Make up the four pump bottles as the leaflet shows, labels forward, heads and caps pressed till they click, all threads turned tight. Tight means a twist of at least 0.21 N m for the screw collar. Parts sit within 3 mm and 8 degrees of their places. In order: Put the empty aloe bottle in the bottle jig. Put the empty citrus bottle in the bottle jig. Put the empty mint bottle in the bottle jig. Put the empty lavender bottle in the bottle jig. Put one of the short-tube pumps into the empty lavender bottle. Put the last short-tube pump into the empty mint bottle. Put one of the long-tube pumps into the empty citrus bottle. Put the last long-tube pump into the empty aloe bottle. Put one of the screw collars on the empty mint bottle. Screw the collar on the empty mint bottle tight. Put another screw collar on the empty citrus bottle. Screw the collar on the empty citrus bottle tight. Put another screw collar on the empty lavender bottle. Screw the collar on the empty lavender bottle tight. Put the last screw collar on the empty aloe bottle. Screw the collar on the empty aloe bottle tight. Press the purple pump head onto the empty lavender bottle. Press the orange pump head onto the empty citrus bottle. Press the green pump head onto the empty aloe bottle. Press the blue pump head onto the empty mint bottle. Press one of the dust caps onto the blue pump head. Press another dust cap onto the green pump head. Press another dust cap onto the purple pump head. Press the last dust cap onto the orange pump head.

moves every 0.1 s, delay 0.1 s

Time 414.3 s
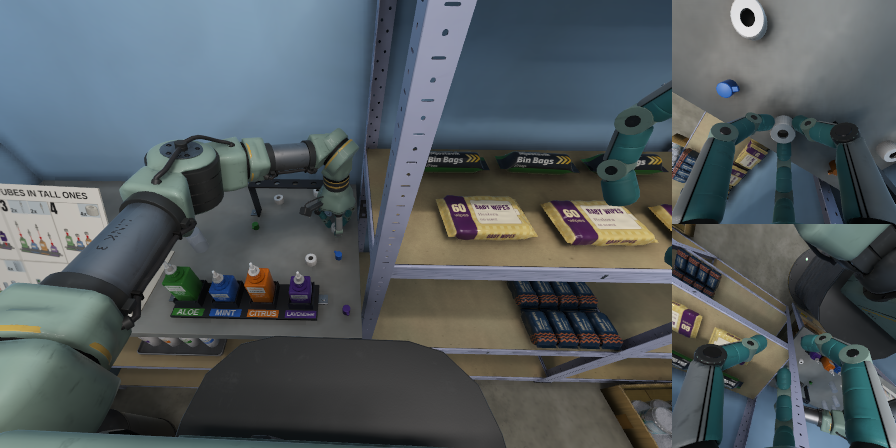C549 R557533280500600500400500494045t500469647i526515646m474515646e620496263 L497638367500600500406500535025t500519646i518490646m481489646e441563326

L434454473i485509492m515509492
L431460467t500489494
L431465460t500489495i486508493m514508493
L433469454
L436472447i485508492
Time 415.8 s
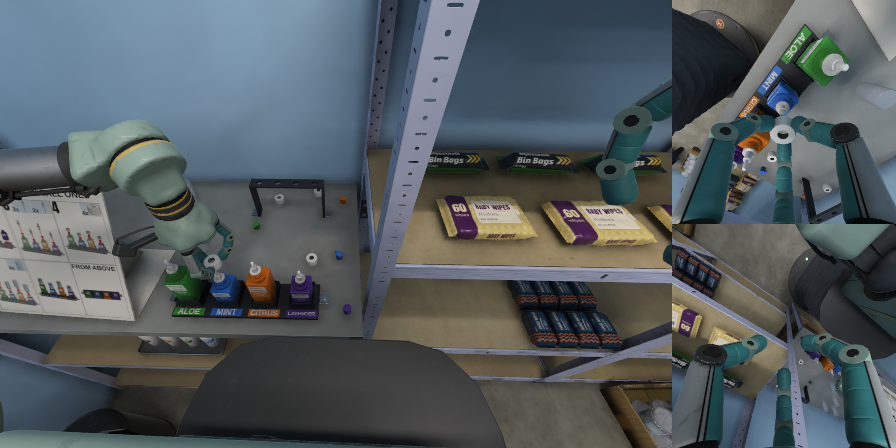C549 R557533280500600500400500494045t500469647i526515646m474515646e621497264 L438611319500600501406500535023t500518646i517490645m482490645e374546290

L500510498
L500507499
L500505498
hold
L500501499
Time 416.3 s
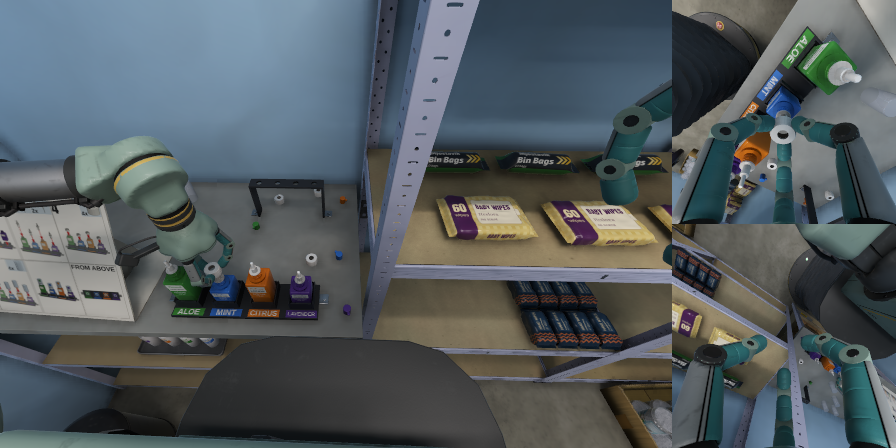C549 R557533280500600500400500494045t500469647i526515646m474515646e621496264 L437615318500600500406500535023t500518646i517490645m482490645e373548289

hold
L500500499i486509493m515508493
hold
hold
hold
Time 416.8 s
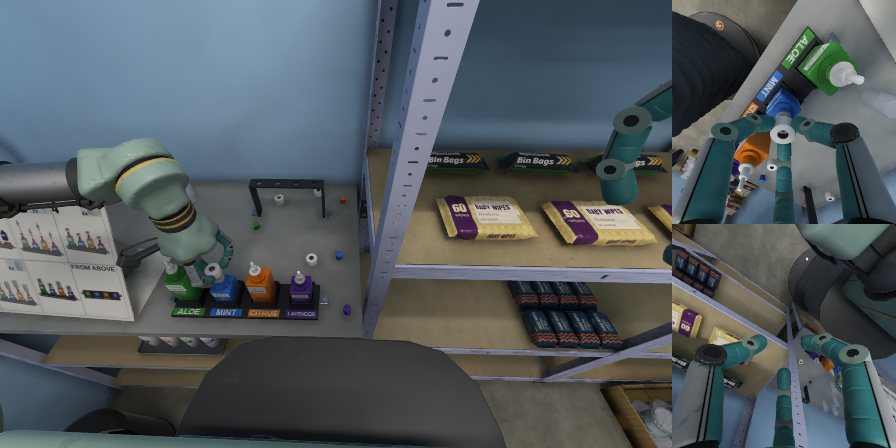C549 R557533280500600500400500494045t500469647i526515646m474515646e621496264 L437616318500600500406500535023t500518646i518490646m482490646e373548289

hold
hold
L501499499
L502499499
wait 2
Lt500490495i486508493m513508493
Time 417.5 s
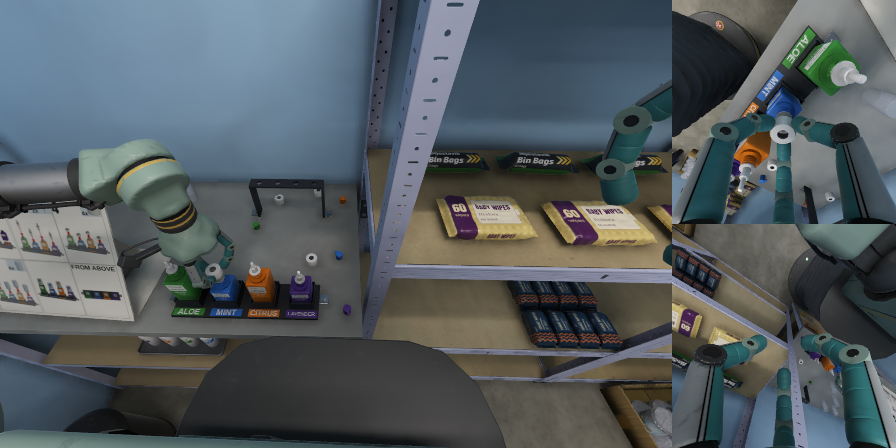C549 R557533280500600500400500494045t500469647i526515646m474515646e621496264 L437616318500600500406500535023t500518646i518490646m482490646e374548290

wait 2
L500501500499500498500
L499503500499500497500t500488495i484509492m515509492
L499506500
L499509499
L500510499
